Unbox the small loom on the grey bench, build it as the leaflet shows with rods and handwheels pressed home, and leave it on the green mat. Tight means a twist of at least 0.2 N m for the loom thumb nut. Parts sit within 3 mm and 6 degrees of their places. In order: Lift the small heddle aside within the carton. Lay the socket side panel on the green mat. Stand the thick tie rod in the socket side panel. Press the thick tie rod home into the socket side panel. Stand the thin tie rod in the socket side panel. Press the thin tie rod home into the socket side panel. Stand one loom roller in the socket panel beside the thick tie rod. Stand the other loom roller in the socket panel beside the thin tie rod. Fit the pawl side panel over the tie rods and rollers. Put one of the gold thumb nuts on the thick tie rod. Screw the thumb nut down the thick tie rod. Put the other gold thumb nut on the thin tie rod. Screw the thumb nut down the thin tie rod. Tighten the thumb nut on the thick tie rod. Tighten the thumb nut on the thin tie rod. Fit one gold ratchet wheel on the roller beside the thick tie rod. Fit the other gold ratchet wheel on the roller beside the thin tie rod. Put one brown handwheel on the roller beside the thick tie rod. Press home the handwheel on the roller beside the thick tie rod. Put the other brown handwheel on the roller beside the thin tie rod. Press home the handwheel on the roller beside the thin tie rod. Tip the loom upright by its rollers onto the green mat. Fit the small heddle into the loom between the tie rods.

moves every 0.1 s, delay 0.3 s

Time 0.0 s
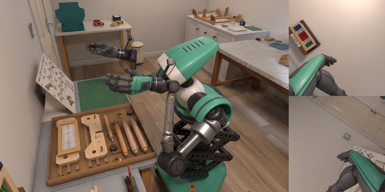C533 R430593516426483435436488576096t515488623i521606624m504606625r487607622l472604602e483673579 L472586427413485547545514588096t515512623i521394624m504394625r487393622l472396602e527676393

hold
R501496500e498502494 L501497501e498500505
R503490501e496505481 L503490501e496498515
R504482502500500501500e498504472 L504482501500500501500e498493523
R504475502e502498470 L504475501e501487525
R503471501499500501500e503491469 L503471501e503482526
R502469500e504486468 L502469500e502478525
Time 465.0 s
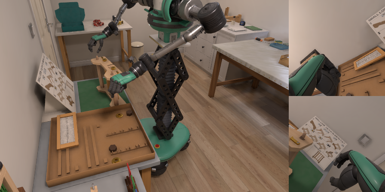C533 R408628604468593479422462450034t515522624i524571625m507571626r490541566l478539560e468558700 L462626447466591476577542549000t521456581i517452624m506457575r490460566l477461559e568544468

Lt499501514i498485503
Lt497516536i498465504
Lt495544541i498451500l501500500
Lt495553525i499457496
Lt497537506i500475495l501500500
Lt499518498
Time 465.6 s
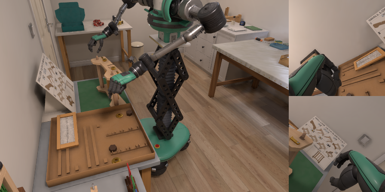C533 R408628604468593479422462450034t515522624i524571625m507571626r490540566l478539560e468558700 L462626447466591476577542549020t518473618i515419629m506457575r490460566l478461559e568544468

hold
hold
hold
hold
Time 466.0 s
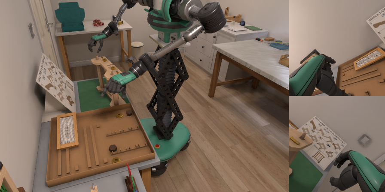C533 R408628604468593479422462450034t515522624i524571625m507571626r490541566l478539560e468558700 L462626447466591476577542549071t515512623i515395624m506457575r490460566l479461559e568544468

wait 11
R500503500e503508501 L500503500
R501510500e507521503 L500510500e499510500
R501520500e509534503 L500520500e499519500
R500526500e509540502 L500527501e498525499
R499525500e507537502 L500525500e498523499
R500522500499501500500e506534502 L500522500e499520500
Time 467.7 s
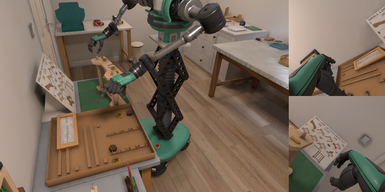C533 R408630604468593480422462450034t515522624i524571625m507571626r490541566l478539560e470565701 L462628447466591476577542548071t515512623i515395624m506457575r490460566l479461559e567548468

R500522500e507535502 L500522500e499521500
R500520500e508534502 L500519500e499519500
R500513500e508529503 L500512500e500513500
Re506520502
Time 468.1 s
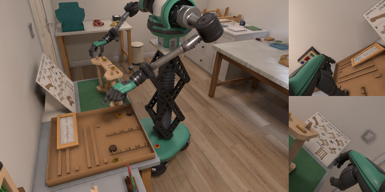C533 R408641604469593479422462450034t515522624i524571625m507571626r490541566l478539560e473580701 L462639447466591476577542549071t515512623i515395624m506457575r490460566l479461559e567557468

hold
hold
hold
hold
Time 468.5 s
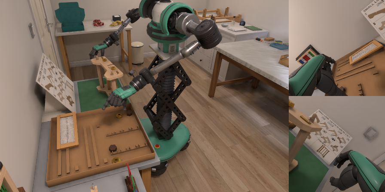C533 R408646604468593479422462450034t515522624i524571625m507571626r490541566l478539560e475589702 L462644447466591476577542548071t515512623i515395624m506457575r490460566l479461559e567561468

hold
hold
hold
L500505492500499497500t500497501i500502501
